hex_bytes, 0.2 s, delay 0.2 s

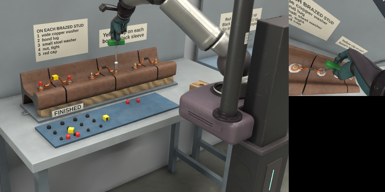R -105 494 1682, 0 100 -1, -35 1 94, 14, tips 14 33 124, 24 61 125, 8 63 125, -10 43 56, -22 42 51. Base. Camera 1539, 2 41 91, 100 -4 0

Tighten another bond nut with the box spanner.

7FF7FE80D7E1801A2FFFB800800800800800800800800800800800800800800800800800800
